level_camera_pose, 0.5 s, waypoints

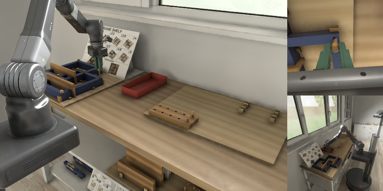R -247 494 1339, 1 100 0, 77 0 -64, 15. Base. Camera 609, 0 44 90, 100 0 0
R438624585501600500577500436015 B500500500

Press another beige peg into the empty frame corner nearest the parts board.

R438625585499600502577502437000
